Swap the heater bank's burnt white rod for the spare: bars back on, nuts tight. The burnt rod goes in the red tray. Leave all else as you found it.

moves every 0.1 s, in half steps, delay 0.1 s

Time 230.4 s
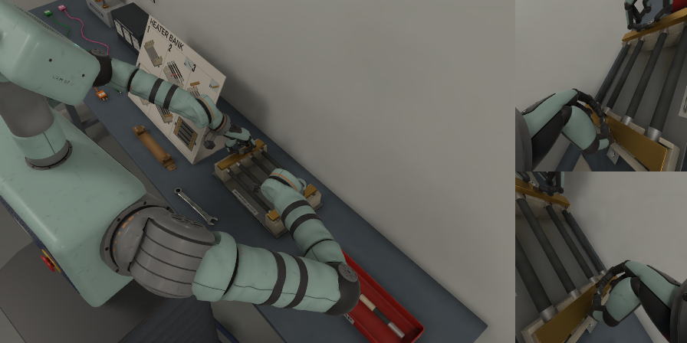C550 R524738420500600500542500591007t515525591i517551592m505538553e535675330 L487738465500600499408500461007t514475590i517447591m505463553e396670473

R501492504500410503500t500498500i498506500m500499506 L497498497503418500500m500500501
R498492504501420501500i498503500m500499506e531416534 L497498497503424500500i499498500m500501505e531542466
R496492504501426501500m500500505e523416552 L497498497501430501500i498499500m500500505
R497492503501430501500i499499499m500500504e510452540 L497498497501434501500m500500505
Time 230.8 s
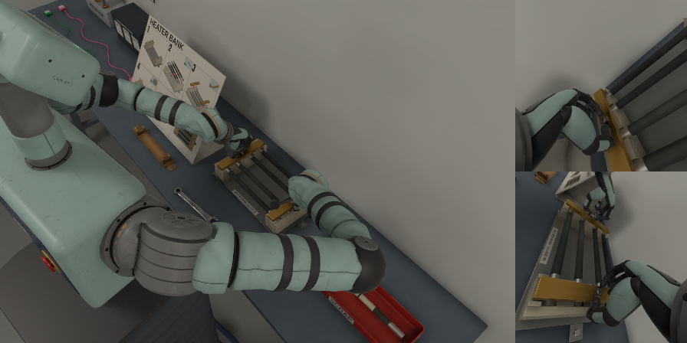C550 R523738421500600499479501598011t515523591i515557592m505536559e542658336 L486738465500600499445499417009t514476590i516445591m505463557e402680466

R496492504500432500500e494512517 L496500496503434500500m500500505
R489494502500430500500e485544511 L497498494503434500500
R489496497500422503500t500501500e481544526 L497498494503428500500m500500503
R497500497500412503500e475536547 L497498497501418501500
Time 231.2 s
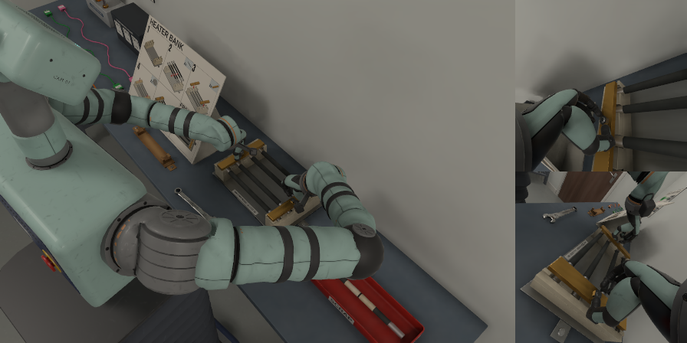C550 R522738421501600499431501572011t515523591i514556591m505536562e540663340 L486738464500600499494500400009t514476590i515445591m505463561e410688455

R499500499501418501500 L499498499501424501500
R497498500500434500500 L499500499501440501500
R499496501499458499500 L497498497501464501500
L496496496503486500500
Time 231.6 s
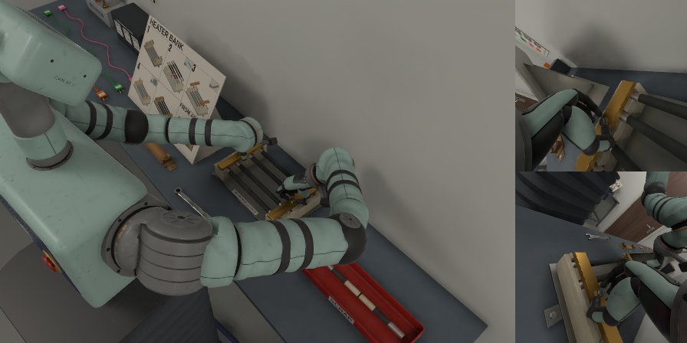C550 R523738421499600501405499533010t515523591i514556591m505536562e536667349 L486738464500600499536499407010t514476590i515445591m505463562e419691445

L497496497
R496496498 L497496497500500500500
R497498500500500500500
R497498500 L497498500
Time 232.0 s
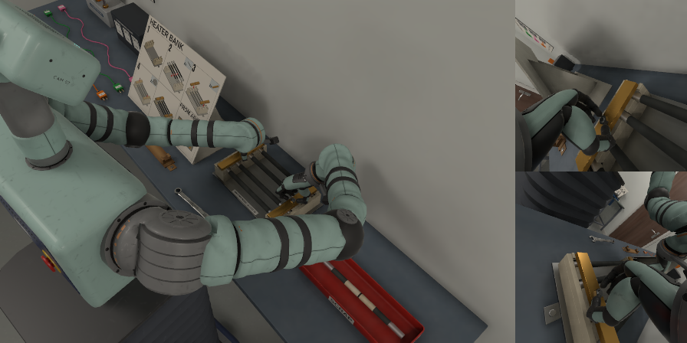C550 R522738421500600500404500529010t515523591i514556591m505536562e535667351 L486738464500600500539500408010t514476590i515445591m505463562e420691443

hold
R499498499t500504500i501495500 Lt500496500i500504500
L497494500
R499498499500502500500 Li500504500
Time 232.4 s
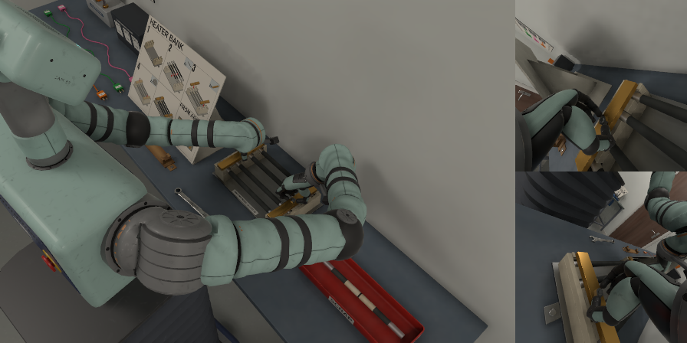C550 R523738421500600500404500529007t515525591i515554591m505536562e535667351 L486738464500600500539500408007t514475590i515446591m505463562e420691443

Rt500501500i500495500 Lt500498500i500504500
R497498500499504499500t500497500 L497498500500504500500t500503500i500504500
R497496500499510499500t500498500i499500500 L497500500500510500500t500502500i500501500
R497496500501520499500t500502498i500498498m500500499 L497498500500518500500t501498498i501503498m500500499
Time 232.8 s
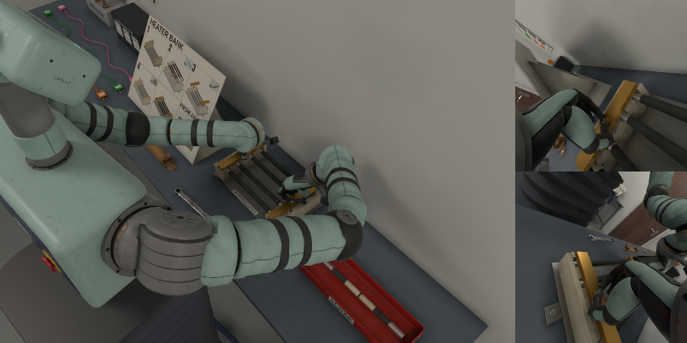C550 R523738421500600500406500533005t515525591i515550592m506536562e535667350 L486738464500600500536500407006t514475590i515450592m505463562e420691444

R499498499501530499500t500507497i501495497m500500497 L497498500500528500500t501493497i501506496m500500497
R500496497500540500500t501510496i502491496e513492469 L499498499500538500500
R499496499500552500500t501507497i501493497m500500497 L499498499499548499500m500500497
R499494499500564500500t501507497i501492496m500500497 L499498501499558499500t501494498i502507497m500500497e462474554
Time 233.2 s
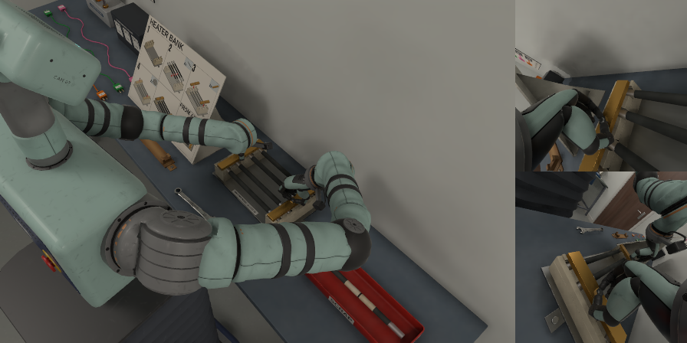C550 R523738421501600499420501561003t514527590i516548591m506536559e538665343 L486738464500600500508500400003t514473589i515450591m506463559e413690451

R497492500500572500500t501508497 L497496500500566500500t501493498i501508497
R499492499501576499500t502509496i502491495m500500497 L497496500500568500500m500500497
R501492499503574500500 L499496501497566500500t501492497i501509496
R500492497501570501500e504500478 L499496501497566500500m500500498e464460547
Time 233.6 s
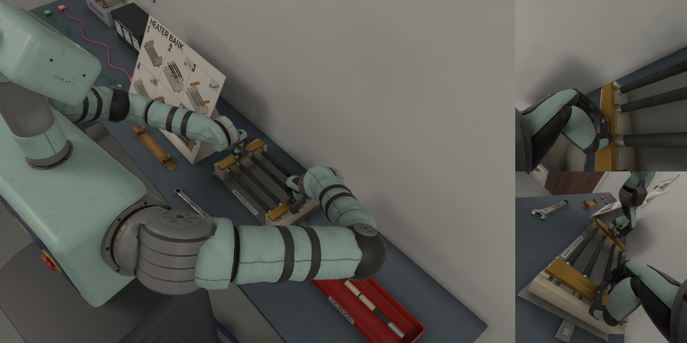C550 R523738421501600499465501594002t515527590i516548591m506536556e542658338 L486738465499600500458500409003t514472590i515451591m506463556e404683463

R499492496500576500500t501509496m500500498e489550459 L499496501499572499500i502510495m500500498
R503494494501584499500 L500496500499576499500
R503494494503584497500 L500496500499576499500
R499496496503582497500 L500496500499572499500t502491496i502509495m500499499
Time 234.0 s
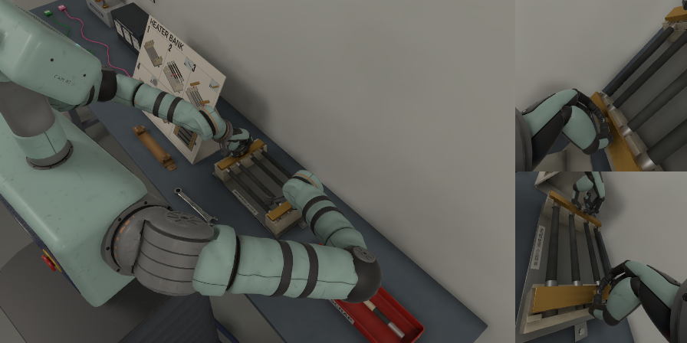C550 R524738420499600499525501597002t515528590i516548592m506536554e538671330 L487738465500600500415500447003t514472590i515451592m506463554e397673471

R497496494501574499500m500501499 L499496501500566500500e498452524
R496496496500564497500 L499498499500558500500
R496498496500552497500 L499498499497546500500
R497498497499540499500 L497498497497536500500
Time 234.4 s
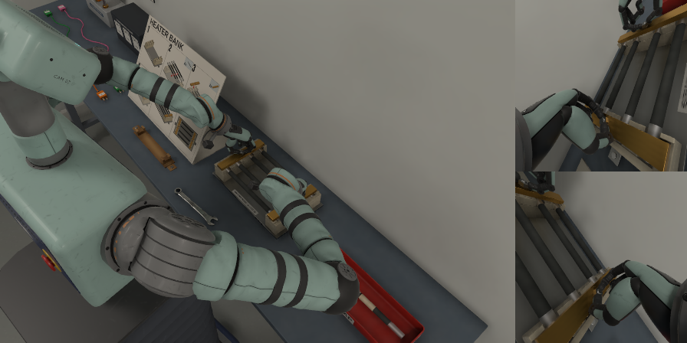C550 R524738420499600501568500573002t515528590i516549592m506537553e531682332 L487738465500600500401500489003t514472590i516451592m506462553e397664476

R497496497499524499500 L497498497500520500500
R497496497
hold
hold
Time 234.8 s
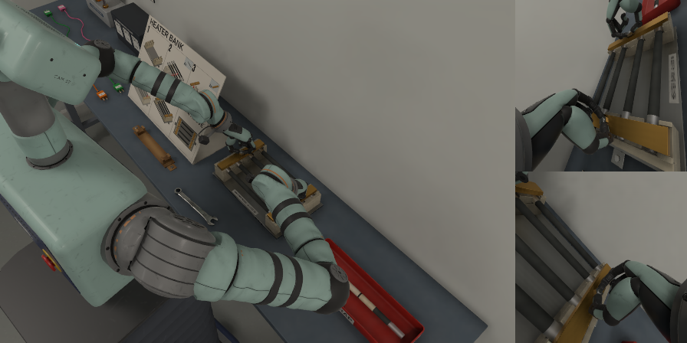C550 R524738420500600500575500566002t515528590i516548592m506537553e529684333 L487738465500600500400500498003t514472590i516451592m506462553e398661476

hold
hold
R496496496
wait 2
Rt501506497i501492495 L496496498t502493497i501508496
R496498496500498500500t500502499i500497498 L496494498500498500500t500497499i500503499
R496498496500492500500t500499500i500501500 L497494500500494500500t500501500i500499500
R497496497500484500500 L497496500500486500500t500502500
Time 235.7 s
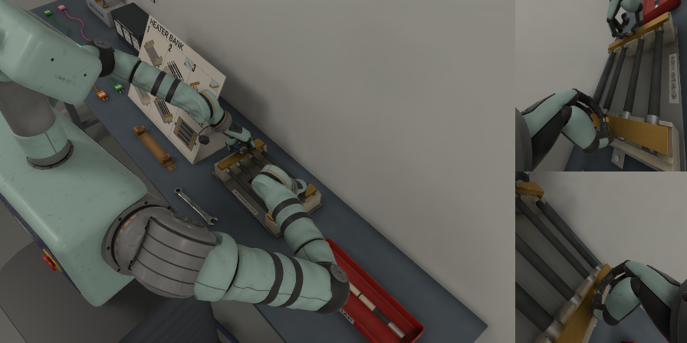C550 R523738420500600500574500567003t515528590i516549592m506537553e530684333 L487738465500600500400500497003t514472590i516450592m506462553e398662476

R500496497500468500500t500498500i500501500e523470490 L497496497500470500500t500503500i500498500
R501496499500446500500t500497500i500501500 L499496499500450500500t500503500i500498500
R504494502500424500500t500495500i500503499 L497496500503430500500t500503500i500497499
R504492504499408501500t500497500i500504500 L496496498503416500500i500497499
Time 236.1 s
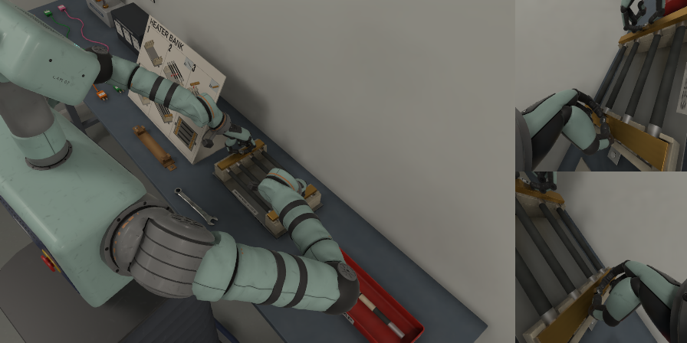C550 R524738420500600500549500587006t515526590i516552592m506537553e536675330 L487738465499600499405499468007t514475590i516448592m506462553e396670473

R501492504500410503500i500504500m500500501 L497496497501418499500m500500501e525546468
R497492503501420501500i499502500m500499505e531414534 L497498497501426499500i499498500m500501504
R494492503501426501500m500500505e523412552 L497500497503430500500m500500505
R497492503500430500500m500500505e510448543 L497500497501434501500m500500505
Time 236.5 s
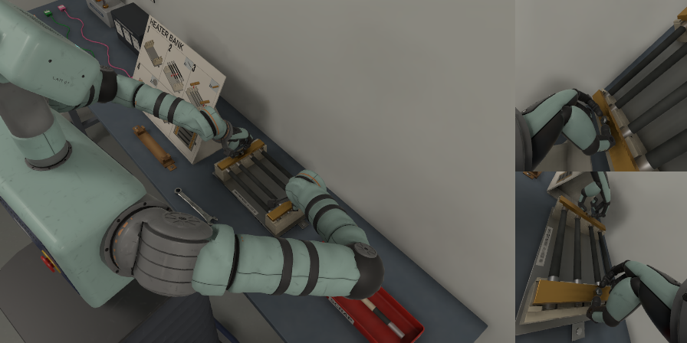C550 R523738420501600499493501600010t515523590i516556592m506537554e541662333 L486738465500600499435499424010t514476590i516445591m506462554e400677468

R496492504500432500500m500500505e495510518 L497498497501436501500i499500500m500500505
R489496502500432503500e485544511 L496498496503438500500
R490498498500424503500 L497498494503432500500m500501503
R496498496501414501500 L499496496501420501500
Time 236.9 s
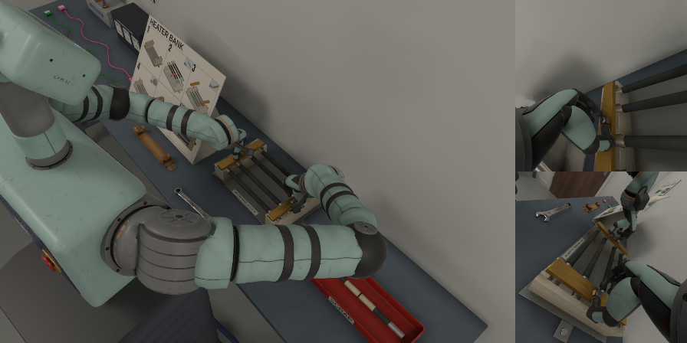C550 R523737421501600499444501583010t515523590i515556592m506537561e541660339 L486738465501600499479499402010t514476590i515444591m506463561e408685460

R499500496501416501500m500500501 L497500497501424501500
R499500501500434500500 L499498499501440501500
R497498503499458499500 L499498499501460501500
R497496500499482499500 Le519496488
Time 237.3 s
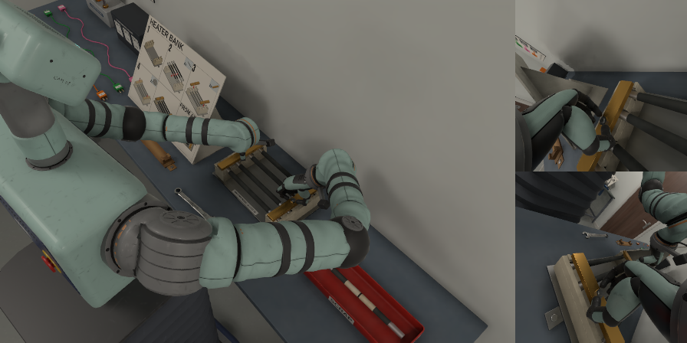C550 R523738421499600501406499534010t515523590i515556592m506537562e536667350 L486738464500600499535499407010t514476590i514444591m506464562e420691445

L496496498501496501500
hold
hold
R497500500t500505500i500495500 Lt500496500i500505500
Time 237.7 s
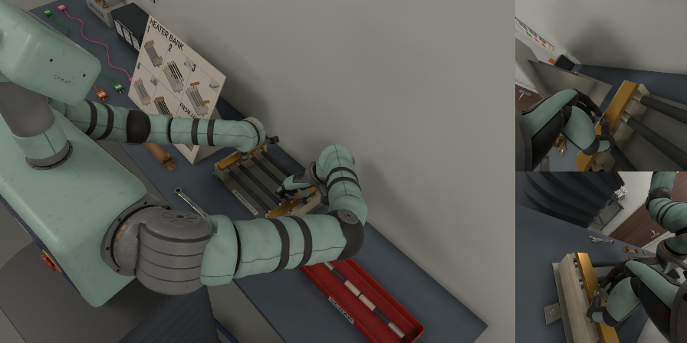C550 R523738421500600500404500529010t515523590i515556592m506537562e535666350 L486738464500600500540500408010t514476590i514444591m506464562e421690444

R497502500 L499496499
Ri500495500 L499496499500502500500
R496498498500502500500t500497500i501495500 Lt500498500i500505500
R496496498500508500500t500497500i501495500 L497498500499506499500t500503500i500505500
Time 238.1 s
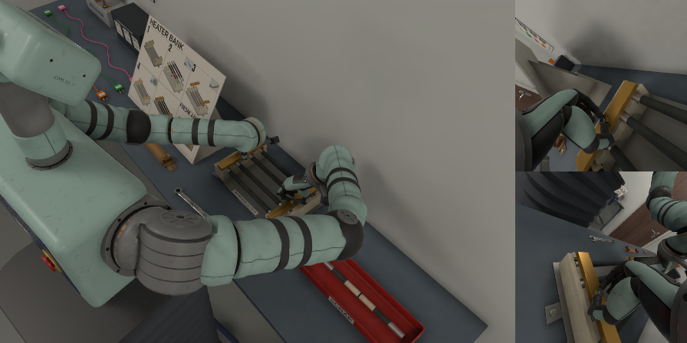C550 R523738421500600500405500530004t515527590i515551592m506537562e535667350 L486738464499600500539500408004t514473590i515449592m506464562e421690445

R497496500499514499500i500499500 L496498498499512499500t500501500i500502499
R497496500499524499500t500503499i500498498m500500499 L496498498500522500500t501497498i501504497m500500498
R499496499500534500500t501507497i501495496m500500497e511492476 L497500500500532500500t501492497i502507495m500500497
R500496497501544501500 L499498499500542500500t501495498i501505497
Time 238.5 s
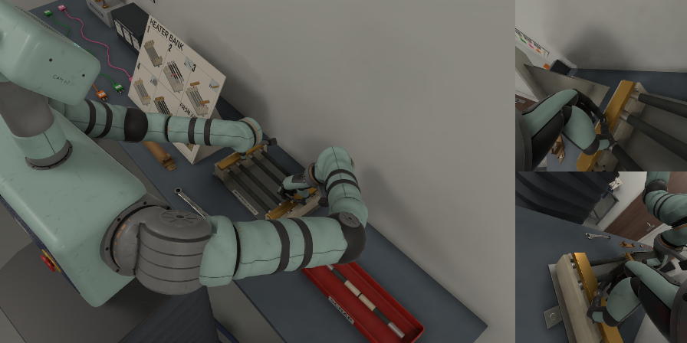C550 R522738421500600499409500540006t515524590i515549592m506537562e536666348 L486738464500600500530500404004t514474590i515450591m506464562e418690447

R499496499501556499500m500500497 L499498499500552500500t500497499i500504498m500500497
R499494499501568499500t500506498i501493496m500500497 L497498500500562500500i500504498m500500497e461472555
R499494499500574500500t500507498 L497496500499568499500
R501494499500574500500m500500497 L497496500499566499500t501497499i501505498m500500497
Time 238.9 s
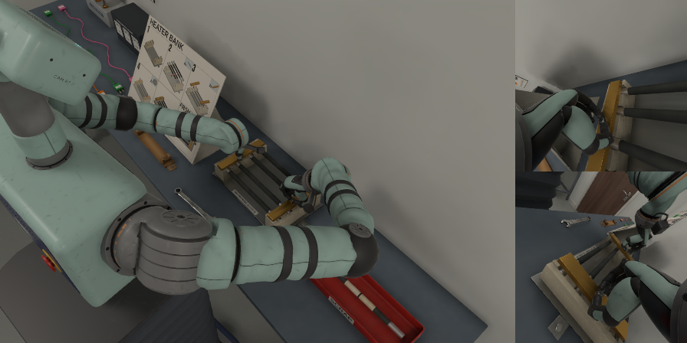C550 R523738421500600499439501579004t515526590i515549591m506537558e541661339 L486738465500600501483500401003t514473589i515450591m506463557e408685460

R501494499500570500500t501509497i502491496 L500496500500562500500t501496498i501506497
R502496496501570501500i502490495m500500497e498518472 L500496500500566500500t501495498i502508496m500500498
R503496494503578500500 L500496500497572500500m500500498
R505498493501584499500m500500498 L500496500497576500500t501492498i502510496m500499498e470450538
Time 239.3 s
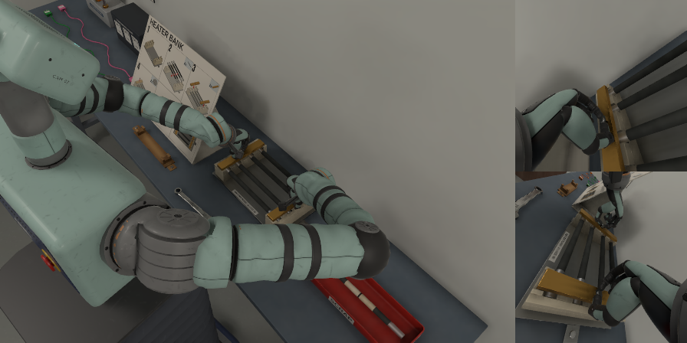C550 R523738421499600499490501599003t515527590i516548592m506537555e541663333 L486738465499600501437500423003t515472589i516450591m506463555e400677468

R502500493501584499500 L500496500499576499500t501492497
R499500493500580497500 L500496500499570499500
R496502493500570497500m500501499 L500496500499562499500
R496502493500560497500 L499498499499554501500
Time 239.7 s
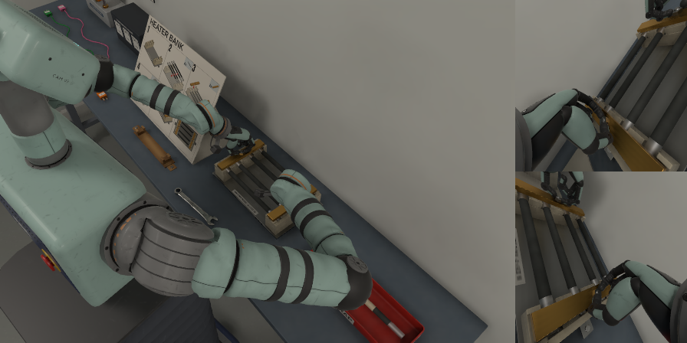C550 R524738420499600500550500587002t515528590i516549592m506537554e534677331 L487738465500600500405500468003t514472590i516451592m506462553e397667474

R496502493499548499500 L499498499499544501500
R496502493500536500500 L497498497499532499500
R497502494500518500500
R496502496499504499500
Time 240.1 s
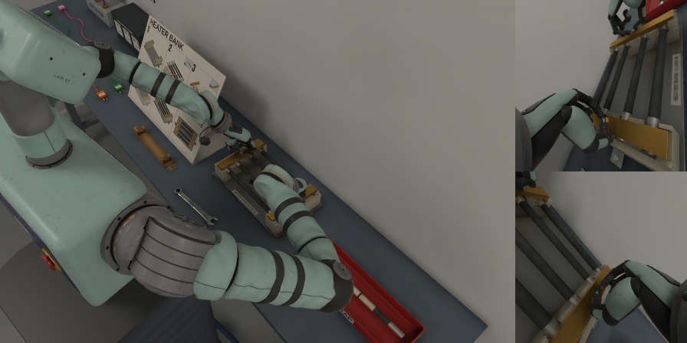C550 R524738420499600501575500566003t516528590i516549592m506538553e530683333 L487738465500600500400500498003t514472590i516451592m506462553e398661476

L497498497501500501500
hold
hold
R496504496t500505498i501493497 L497496497t502495498i501506497
